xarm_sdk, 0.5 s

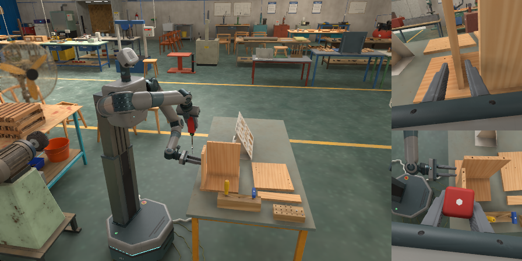R 556 -49 525, -4 49 -87, 100 9 0, 42. L 523 176 120, 95 24 -19, 25 -97 0, 36. Base. Camera 1195 -1412 1220, -37 82 -44, 91 41 -1
right.set_servo_cartesian([555.9, -49.1, 524.7, 179.7, -29.8, 95.3])
right.set_gripper_position(277)
left.set_servo_cartesian([522.6, 176.3, 119.8, -179.2, -79.0, 13.5])
left.set_gripper_position(239)
base.move(0.0, 0.0, 0.0)

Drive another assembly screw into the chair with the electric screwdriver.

right.set_servo_cartesian([556.0, -49.3, 525.7, 179.8, -29.7, 95.3])
right.set_gripper_position(211)
left.set_servo_cartesian([596.1, 194.7, 108.4, -181.3, -79.2, 15.2])
base.move(0.0, 0.1, 0.0)
